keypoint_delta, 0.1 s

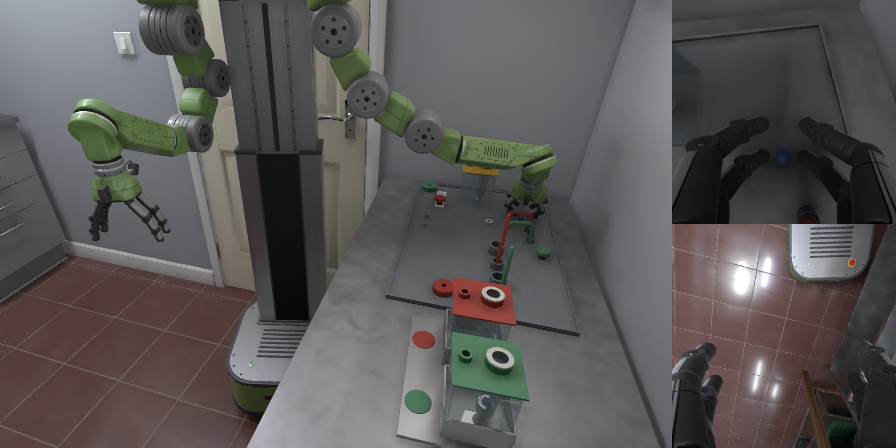R -475 482 772, 0 100 0, 100 0 -4, 126, tips 18 -74 147, 18 74 147, -18 74 147, -18 -74 147. L 582 613 1093, 24 85 47, 89 0 -46, 28, tips 19 22 147, 18 -22 147, -18 -22 147, -18 22 147. Base. Camera 1454, -1 52 86, 100 1 0

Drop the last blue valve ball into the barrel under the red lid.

R500500500 L500510500496500502504500497t500499500i500500500m500500500r500500500
